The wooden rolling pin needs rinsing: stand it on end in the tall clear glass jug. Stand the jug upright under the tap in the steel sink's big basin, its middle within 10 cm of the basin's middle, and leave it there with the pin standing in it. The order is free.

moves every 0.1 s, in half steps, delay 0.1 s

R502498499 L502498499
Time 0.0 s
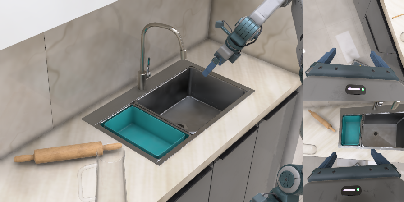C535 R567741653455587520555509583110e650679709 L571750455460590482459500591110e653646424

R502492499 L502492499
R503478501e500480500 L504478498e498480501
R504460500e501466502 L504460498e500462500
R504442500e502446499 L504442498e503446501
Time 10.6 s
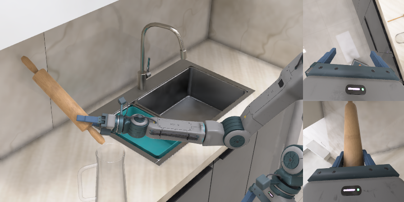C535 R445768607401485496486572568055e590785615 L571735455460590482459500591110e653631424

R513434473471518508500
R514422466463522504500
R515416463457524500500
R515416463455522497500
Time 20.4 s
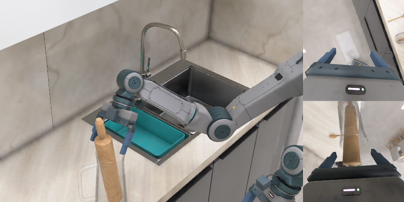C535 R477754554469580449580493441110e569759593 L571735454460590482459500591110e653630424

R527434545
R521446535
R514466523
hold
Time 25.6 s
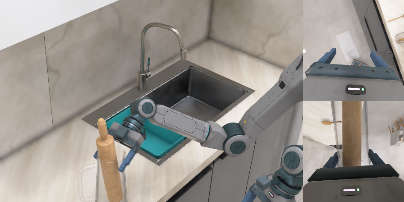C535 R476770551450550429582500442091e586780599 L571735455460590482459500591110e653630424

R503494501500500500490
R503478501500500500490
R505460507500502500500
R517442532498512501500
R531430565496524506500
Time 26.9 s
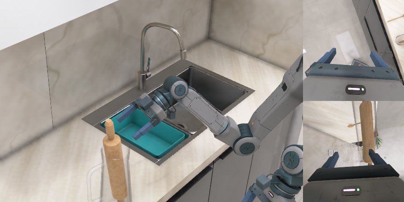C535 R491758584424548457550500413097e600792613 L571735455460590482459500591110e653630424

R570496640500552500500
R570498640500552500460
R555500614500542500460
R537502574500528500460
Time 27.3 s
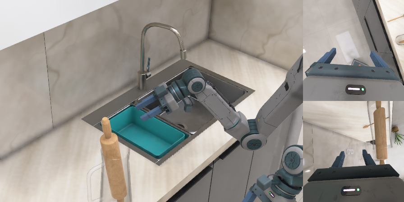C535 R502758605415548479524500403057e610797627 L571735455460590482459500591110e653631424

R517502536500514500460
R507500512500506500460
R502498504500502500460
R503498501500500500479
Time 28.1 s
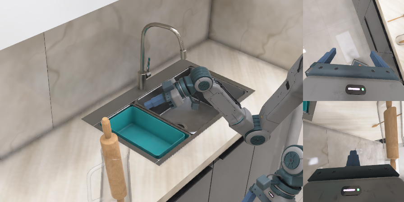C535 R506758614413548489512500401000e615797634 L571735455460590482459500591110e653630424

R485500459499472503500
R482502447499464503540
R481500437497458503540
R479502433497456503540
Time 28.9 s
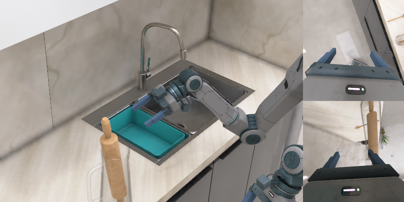C535 R500759598421545458547499412101e609795632 L571735455460590482459500591110e653630424

R483502431496454506500
R484502435493454505500
R486500441493458505500
R487500447495462504500
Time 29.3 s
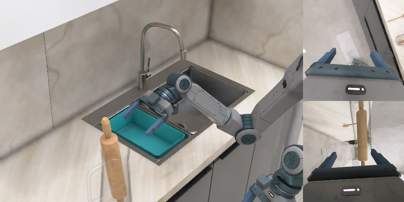C535 R497760587433542439568499426110e604793629 L571735455460590482459500591110e653630424

R490500454496466506500
R492502460495470504500
R495500466495476504500
R496498474497480503500
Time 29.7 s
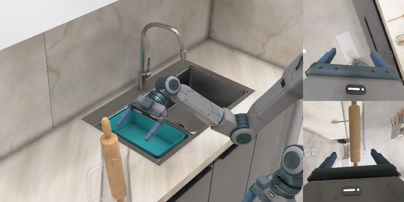C535 R494761579446539426581500441110e599790626 L571735455460590482459500591110e653630424

R499498483
hold
hold
hold
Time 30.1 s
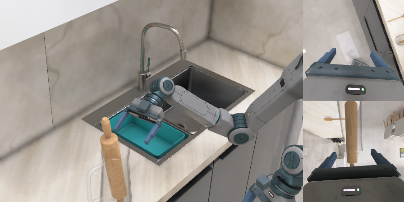C535 R494761575452538421586500448110e596789625 L571735455460590482459500591110e653630424

hold
R489506485
R476514467
R464522450
R460526441
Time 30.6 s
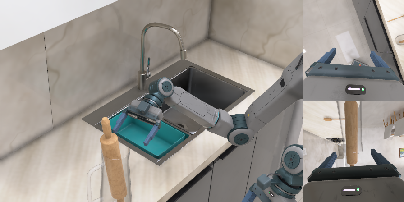C535 R492762573452537421586500448110e596789622 L571735455460590482459500591110e653630424

R459528437
R462528438
R468526442500500500500
R472520449
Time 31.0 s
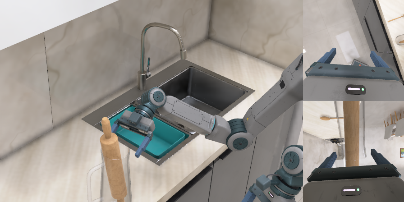C535 R485767563452537420586500449110e593787613 L571735454460590482459500591110e653630424

R476516458
R482514466
R489508479
hold
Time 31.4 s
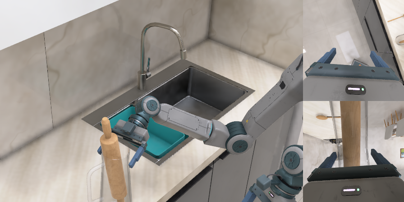C535 R481770555452537420586500449110e590785606 L571735455460590482459500591110e653630424

hold
hold
hold
R502498504500500500460
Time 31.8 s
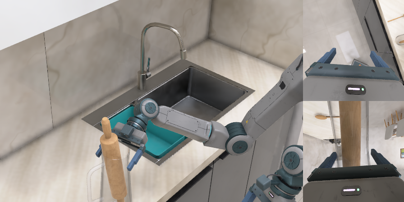C535 R480771554452538420586500449110e590784605 L571735455460590482459500591110e653630424

R501498502500500500460
R501498502500500500460
hold
hold
R503496503500500500460
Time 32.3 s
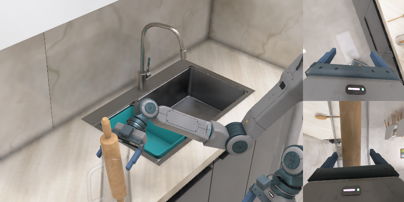C535 R480771554452538421586500449092e590784605 L571735455460590482459500591110e653630424

R503498503500500500490
R505496502500500500490
R505492502500500500490
R503482503
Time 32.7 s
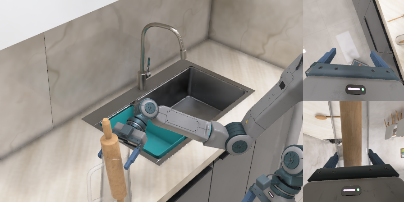C535 R480771554452538420586500449090e590784605 L571735455460590482459500591110e653631424

R503472503
R503462503
R503460503
R506468504
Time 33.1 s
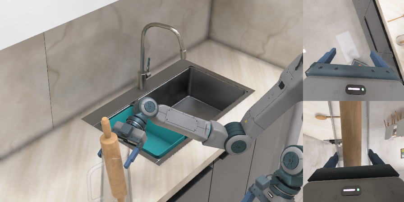C535 R480769554453539421586499449090e589784605 L571736455461590482459500591110e653631424

R508476503497500503500
hold
hold
R503492503
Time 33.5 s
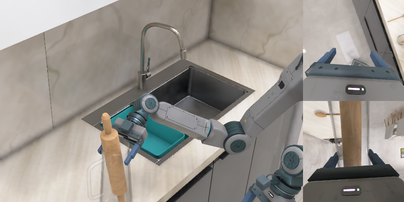C535 R480766554453538420586500449090e589783605 L571735455460590482459500591110e653631424

hold
hold
hold
R507488501
hold
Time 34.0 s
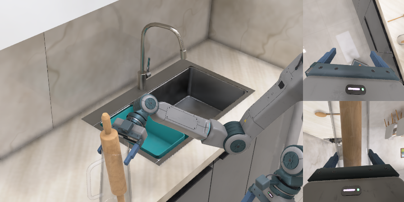C535 R480766554452538420586500449090e589783605 L571735455460590482459500591110e653631424

hold
hold
hold
R511486517497506503500
R520480533497512503500
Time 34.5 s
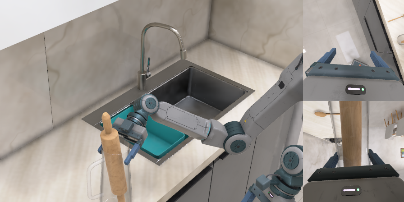C535 R480766554452538420586500449090e589783605 L571735455460590482459500591110e653631424

R532472558497524503500
R544466577497532503500
R553466593497538503500
R558470599497542503500
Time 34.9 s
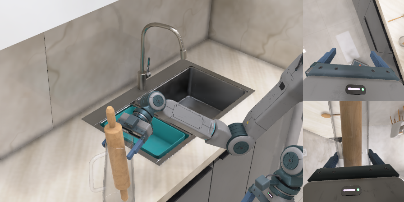C535 R483763560444536426580500440090e594787608 L571736454461590482459500591110e653631424

R558474606498544501500
R558478606498544501500
R559480608498544501500
R561484607499544503500
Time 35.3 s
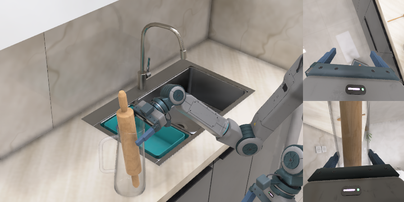C535 R492760576428536440564500423090e604794615 L571735455460590482459500591110e653631424

R562486609499546503500
R564488608499546503500
R564488610498546501500
R564490610500546500500
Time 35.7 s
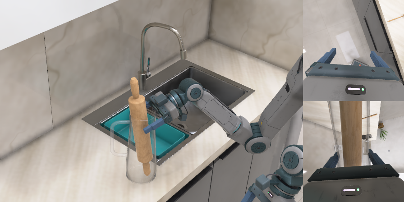C535 R501759593416536459543500410090e615799624 L571735455460590482459500591110e653631424

R564490610501546502500
R566492609501546502500
R566492609501546502500
R567492611501546502500
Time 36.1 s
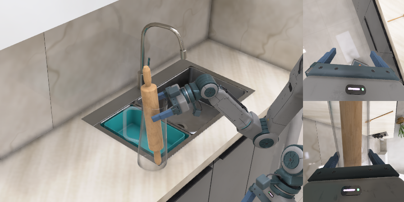C535 R510758610409536481520500402090e625801635 L571735455460590482459500591110e653631424

R569492610501546502500
R569492610501546502500
R568494608501546502500
R568494608501546502500
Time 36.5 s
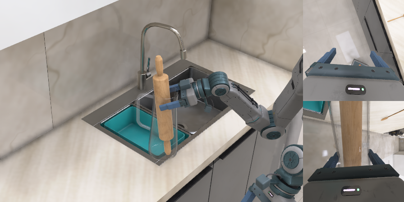C535 R520758627407536504495499400090e634800648 L571735455460590482459500591110e653631424

R568496608501546502500
R567496606501546502500
R569496606501548502500
R568498604501548502500
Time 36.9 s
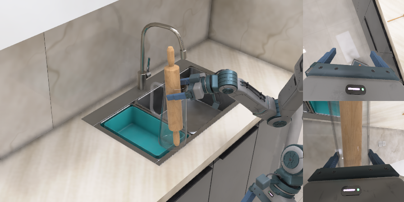C535 R530759643410536526471499404090e643795662 L571735455460590482459500591110e653630424

R566496603503548501500
R563498602503546501500
R561498602502546499500
R561500601502548499500
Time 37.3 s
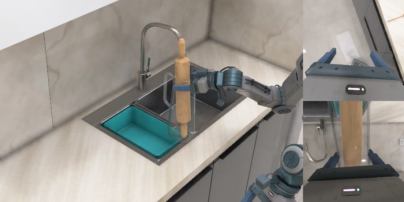C535 R540759659420536548449499414090e648787675 L571735455460590482459500591110e653630424

R556500600502548499500
R554500599503548501500
R549500599503548501500
R547500598503548501500
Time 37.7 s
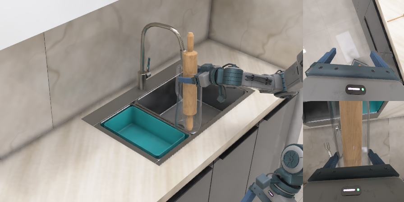C535 R548761675434537566429499430090e651777687 L571735455460590482459500591110e653630424

R543500599503548501500
R537500601503546501500
R529498603502546499500
R522496601502544499500
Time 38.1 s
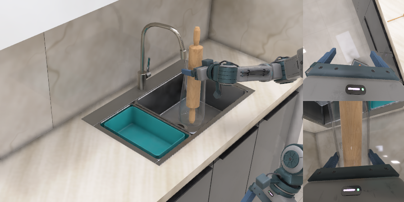C535 R554762690453537580414499449090e651766697 L571735455460590482459500591110e653630425

R515494595502540499500
R508490588503534501500
R502488575503528501500
R501486560502522499500
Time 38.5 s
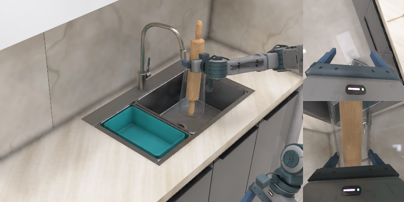C535 R556763706471537588405499470090e649756703 L571735455460590482459500591110e653630425

R501486539502514499500
hold
hold
hold
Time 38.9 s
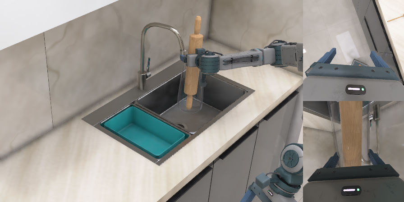C535 R556763714480537591402500479090e647753705 L571735456460590482459500591110e653630424

hold
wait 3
R504492494
R505492491
hold
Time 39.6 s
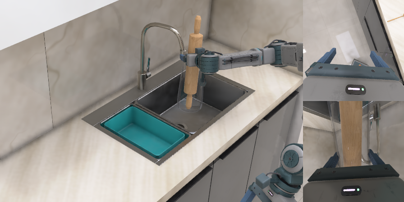C535 R555762714480537591402500479090e647753705 L571735455460590482459500591110e653630425

hold
hold
hold
R505514496503502501500
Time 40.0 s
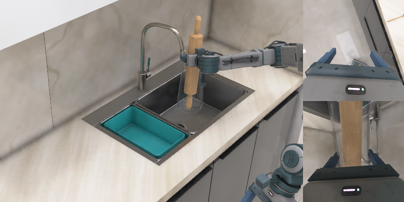C535 R555762714480537591402500479090e647754705 L571735455460590482459500591110e653630425

R505538496
R504562494
R506570493502500499500
R506576493
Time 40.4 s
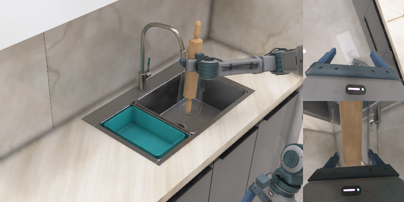C535 R555769714481536592402499480090e648760701 L571735455460590482459500591110e653630425

R506578493
R507578495
R508578499
R511574511
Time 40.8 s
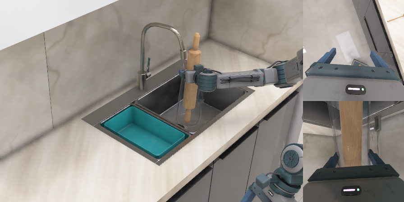C535 R556783714481535592402500480090e651771693 L571735455460590482459500591110e653630425

R514570523
R516562534
R519558542
R520552544
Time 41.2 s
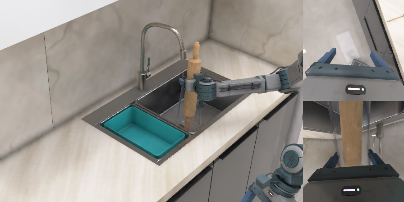C535 R557795718481535592402500480090e655775689 L571735455460590482459500591110e653630425

R521550541
R519544535
R517540532
R514536524
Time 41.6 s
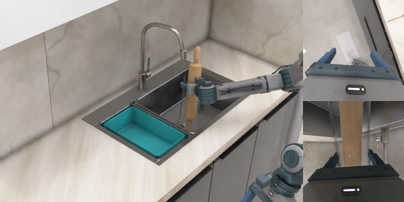C535 R559804725481535592402500480090e658773691 L571735456460590482459500591110e653630424

R512534519
R509530511
R506526504
R506522500
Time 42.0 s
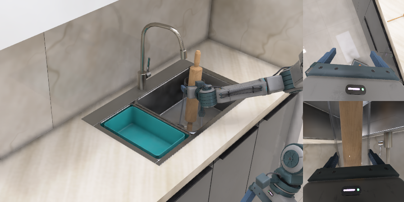C535 R561811729481535592402500480090e660774690 L571735455460590482459500591110e653630425

R505516496
R505508496
hold
hold
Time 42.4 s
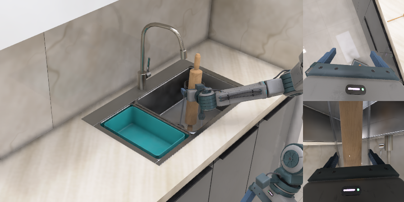C535 R561815729481535592402500480090e660777687 L571735455460590482459500591110e653630425

hold
hold
R502498499500500500520
hold
hold
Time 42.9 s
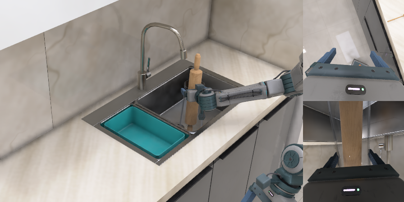C535 R561815729481535592402500480090e660777687 L571735455460590482459500591110e653630425

hold
R503498497
R506490482
R510482466
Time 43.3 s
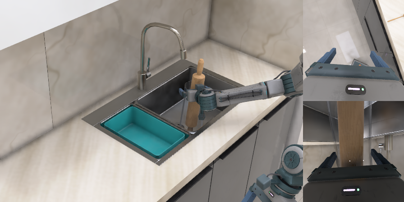C535 R561815729481535592402500480110e660777687 L571735455460590482459500591110e652630425

R514472445
R517464430
R518460423
R518460423
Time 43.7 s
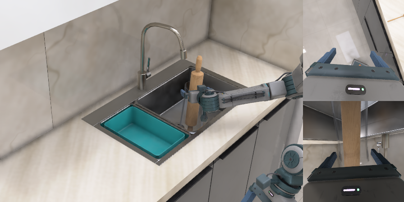C535 R563811720481535592402500480110e662778685 L571735455460590482459500591110e652630425

R518462428
R517466435
R512476456
hold
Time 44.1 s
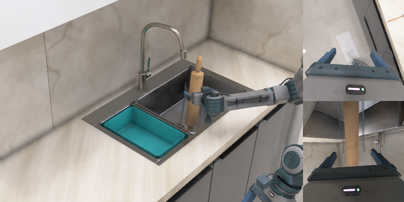C535 R565805709481535592402500480110e663782681 L571735455460590482459500591110e652630425

hold
hold
hold
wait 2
R500498500
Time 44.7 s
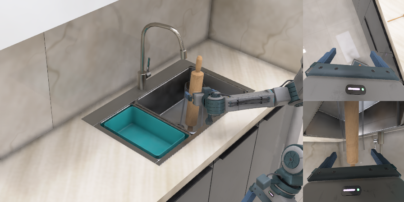C535 R566804707481535592402500480110e664783679 L571735455460590482459500591110e652630425

R500500500
hold
hold
hold
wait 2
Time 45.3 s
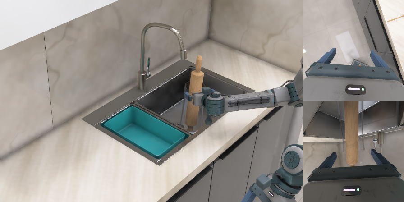C535 R565805707481535592402500480110e664784679 L571735455460590482459500591110e652630425

hold
hold
hold
hold
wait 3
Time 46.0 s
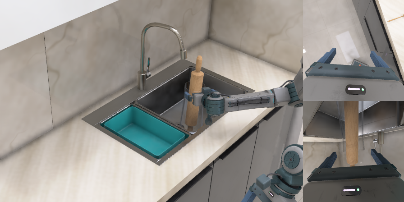C535 R565805707481535592402500480110e664784679 L571735455460590482459500591110e652630425

hold
hold
hold
hold
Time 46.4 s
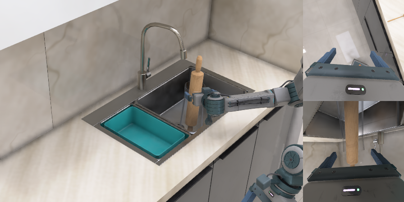C535 R565805707481535592402500480110e664784679 L571735455460590482459500591110e652630425

done
